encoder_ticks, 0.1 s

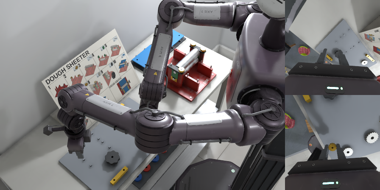R joints 95 -4 -123 88 -57 6 -41, 411 56 66, 0 0 -100, 68 -73 0, 26. L joints 100 23 -117 56 -75 20 -46, 626 237 185, 0 0 -100, 19 -98 0, 36. Torso joints 838. Base. Camera 307 768 1206, 11 -62 -77, -98 -17 0
3127,2003,652,3045,1399,2111,1583,26,3182,2313,719,2683,1189,2273,1526,36,838,0,0,2048

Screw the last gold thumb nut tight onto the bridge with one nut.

3196,2085,638,3163,1414,2118,1504,0,3179,2313,719,2683,1193,2271,1527,36,841,0,0,2048
